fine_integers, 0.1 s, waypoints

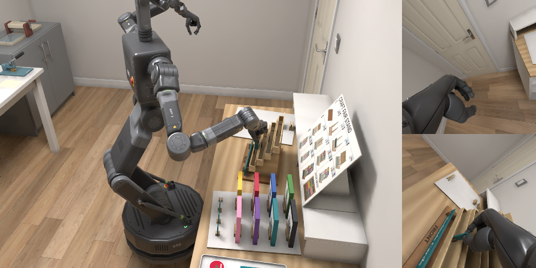R 368 -421 137, 21 -8 -97, 62 78 7, 0, tips 16 41 124, 17 55 125, 6 45 63, -10 43 56, -22 42 51. L 368 430 361, 0 0 -100, -100 0 0, 16, tips 15 -31 124, 24 -62 126, 6 -63 125, -10 -40 66, -21 -39 60. Base. Camera -343 -1623 1128, 28 77 -57, 94 -35 -1
36819,-42078,13680,9671,27469,-102,0,1625,4079,12381,1685,5472,12489,640,4505,6283,-1012,4311,5556,-2201,4174,5106,36789,43004,36076,-22160,22257,-98,1620,1480,-3122,12417,2372,-6230,12564,636,-6254,12497,-996,-4017,6577,-2108,-3924,5956,0,0,0

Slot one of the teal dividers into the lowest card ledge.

36711,-42060,13167,9651,27476,-108,16,1856,5081,12014,1802,4567,12177,639,4503,6267,-1025,4340,5530,-2144,4109,5115,36746,42972,36066,-22159,22256,-101,1567,1478,-3130,12417,2388,-6175,12469,634,-6259,12494,-1008,-4031,6546,-2088,-3869,5972,2,34,4
